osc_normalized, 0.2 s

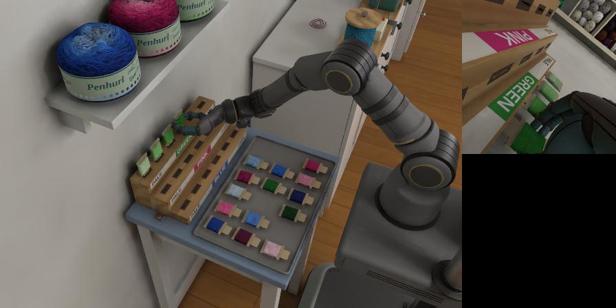R 652 19 136, 99 0 -16, 0 100 2, 30, tips 13 17 104, 18 60 106, 3 60 105. Base. Camera 184 726 922, 28 -61 -74, -91 -42 0

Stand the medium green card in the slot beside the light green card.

[0.000, 0.000, -0.015, 0.000, 0.000, 0.000, 0.59, -0.006, -0.058, 0.018, 0.002, 0.043, 0.006, -0.001, 0.023, 0.011, 0.000, 0.000, 0.000]
